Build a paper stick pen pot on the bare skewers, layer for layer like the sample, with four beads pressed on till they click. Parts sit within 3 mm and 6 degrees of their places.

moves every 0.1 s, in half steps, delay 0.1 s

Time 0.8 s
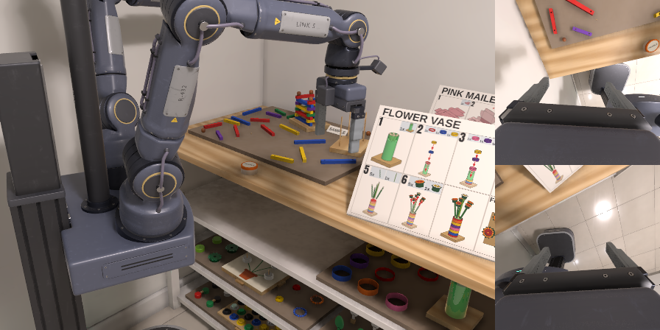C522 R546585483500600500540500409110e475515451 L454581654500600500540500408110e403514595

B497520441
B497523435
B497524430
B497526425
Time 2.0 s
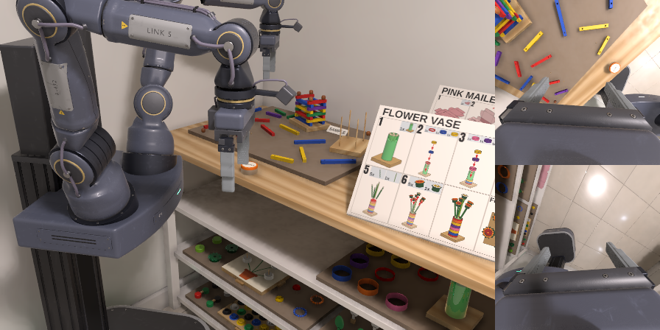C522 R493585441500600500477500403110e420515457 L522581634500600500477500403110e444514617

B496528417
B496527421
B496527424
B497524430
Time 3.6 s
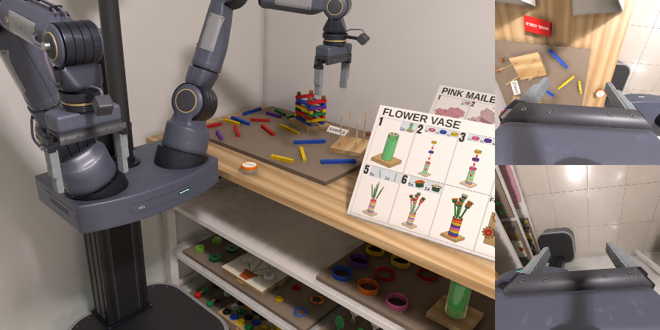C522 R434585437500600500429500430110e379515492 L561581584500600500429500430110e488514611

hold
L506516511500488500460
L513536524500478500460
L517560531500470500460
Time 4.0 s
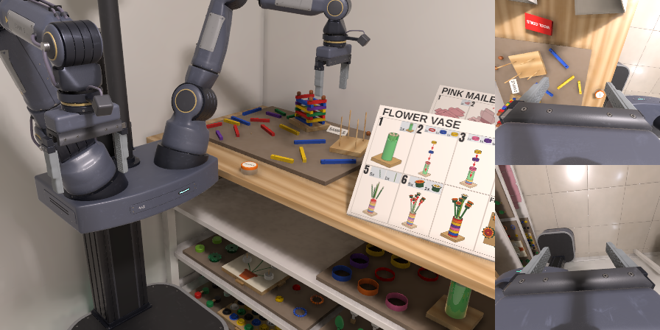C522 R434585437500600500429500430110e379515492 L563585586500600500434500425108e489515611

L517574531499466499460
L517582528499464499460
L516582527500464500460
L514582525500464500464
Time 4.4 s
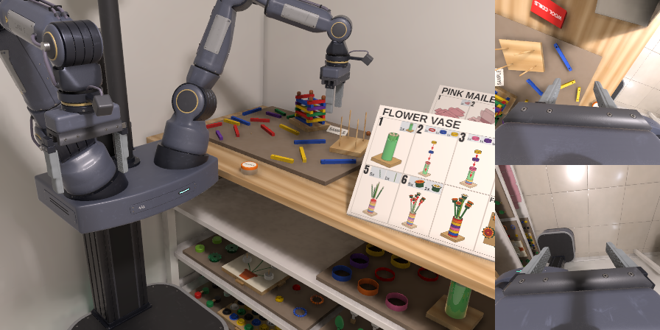C522 R434585437500600500429500430110e379515492 L567602592499600500456500410050e495517609

L514582525501466499500
L513584527501464499500
L513584524499466499500
L513584524499464499500
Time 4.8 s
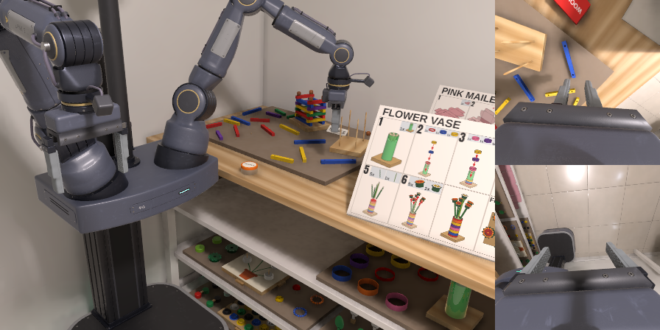C522 R434585437500600500429500430110e379515492 L570620597500600500480500402028e503520607

L513582521500466500500
L510576518500468500500
L509566514501472499500
L503538508501484499500
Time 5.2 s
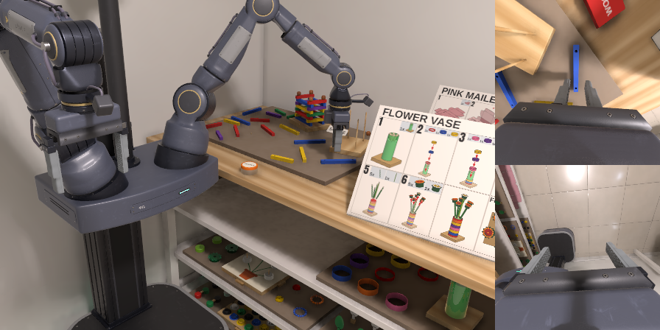C522 R434585437500600500429500430110e379515492 L572636601500600500503500400028e513526605

hold
L497498500
L497498500
L497500500
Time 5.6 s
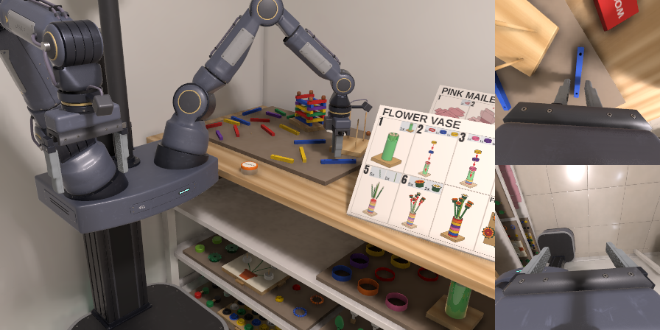C522 R434585437500600500429500430110e379515492 L573638601500600500505500400028e514527604

L497512500
L497526500499500499500
L497528500
L497522500
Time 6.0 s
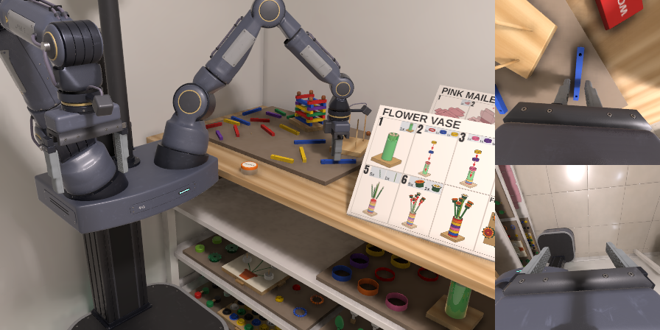C522 R434585437500600500429500430110e379515492 L572642601500600500505500400028e516529604

hold
hold
L499498501
hold
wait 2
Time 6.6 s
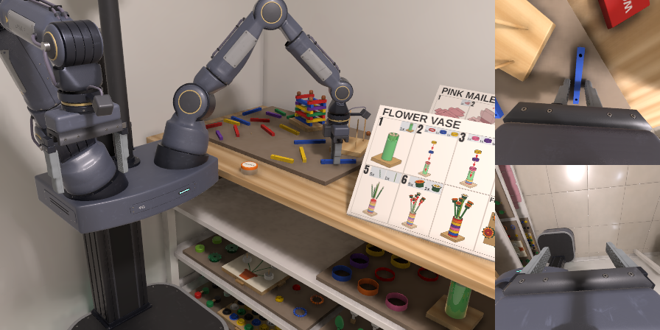C522 R434585437500600500429500430110e379515492 L572644601501600500505500400028e517529604

hold
L497496500
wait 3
L499498501500500500481
hold
hold
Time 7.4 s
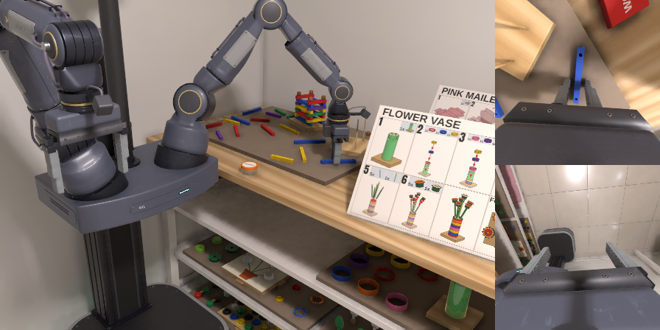C522 R434585437500600500429500430110e379515492 L572643601501600500505500400023e516529604

hold
hold
hold
L497484500499496501500
L499456501500488503500
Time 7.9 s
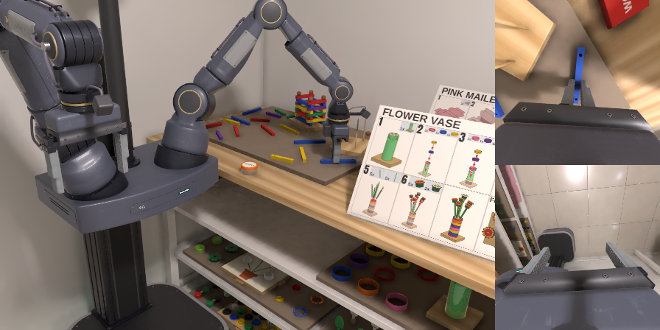C522 R434585437500600500429500430110e379515492 L572642601500600500506500400011e516529604

L500430503501478501500
L503416506500470500500
L507414510500464500500
L510416515500462500500
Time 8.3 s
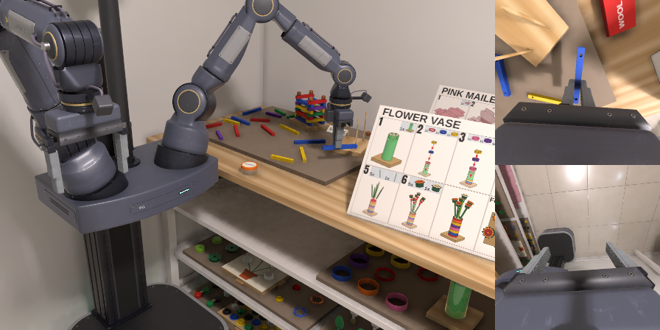C522 R434585437500600500429500430110e379515492 L573627602500600500526500403011e509523605

L517418522500462500500
L524422529500464500500
L531428536500464500500
L536438544500462500500
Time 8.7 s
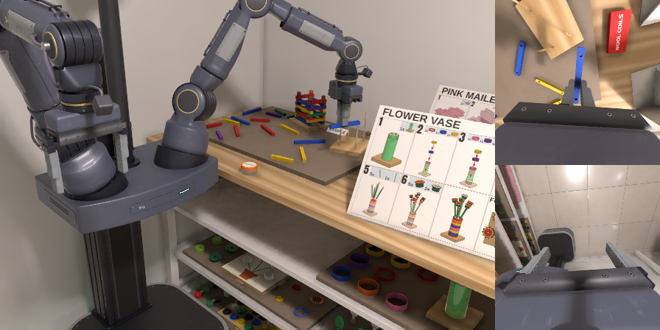C522 R434585437500600500429500430110e379515492 L577612607500600500548500412011e506522605

L544450552500462500500
L549464559500462500500
L553482560500464500500
L553500563500462500500
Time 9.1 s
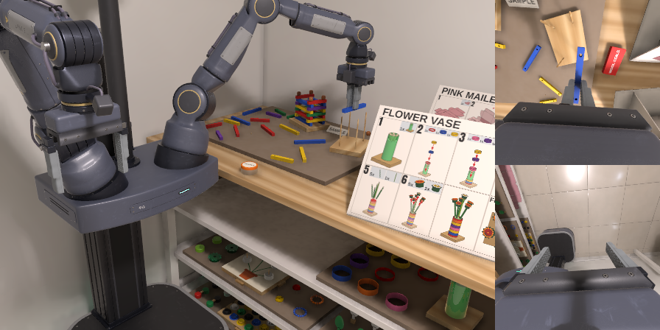C522 R434585437500600500429500430110e379515492 L587603618499600499570500428011e511525605

L549520556500464500500
L536540544501466499500
L520540525501476499500
L507520510500488497500
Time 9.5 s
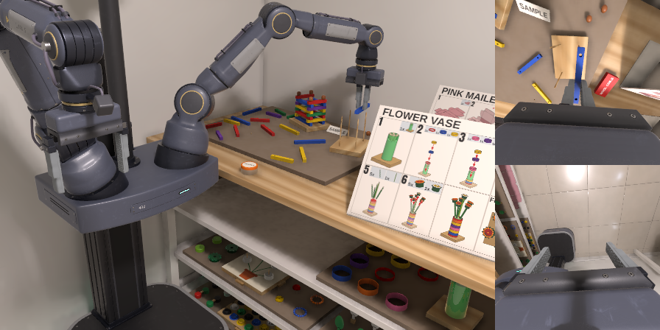C522 R434585437500600500429500430110e379515492 L597609628499600500586501450011e523536606

hold
hold
hold
L497498500
hold
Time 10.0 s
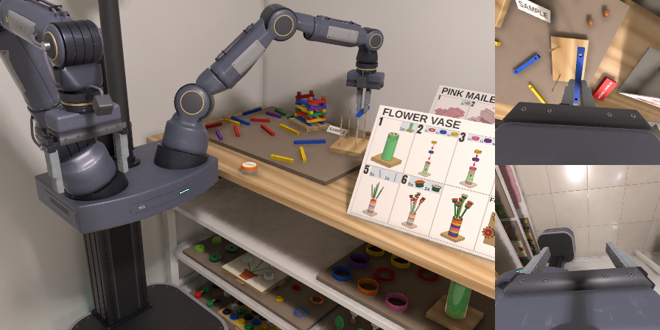C522 R434585437500600500429500430110e379515492 L597610629500600500587500451011e523536607

L497500500
L497504500501502501500
L497512500
L497520500500500500500
L497530500
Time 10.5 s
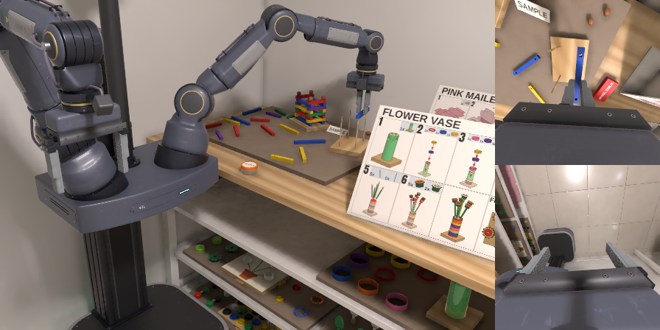C522 R434585437500600500429500430110e379515492 L597612629499600500587501450011e524537606

L497540500
L497548500
L497548500
L497550500
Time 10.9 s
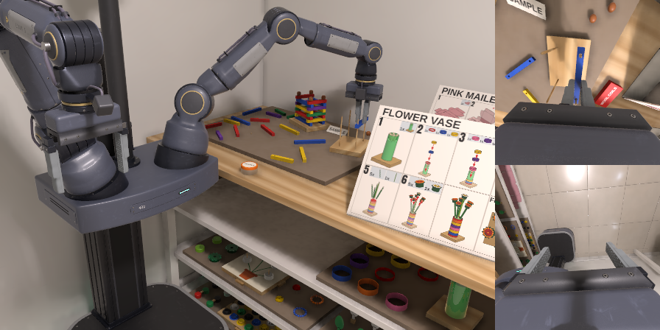C522 R434585437500600500429500430110e379515492 L597621629500600500587500450011e525538606

L497550500
L497550500
L499546501
L499540501
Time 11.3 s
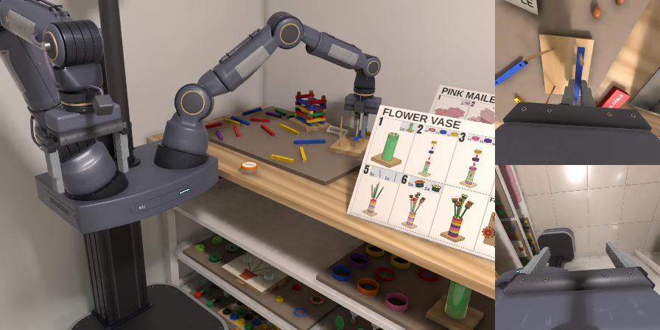C522 R434585437500600500429500430110e379515492 L597633629500600500587500450011e529543606

L497532500
L497522500
L497514500
hold
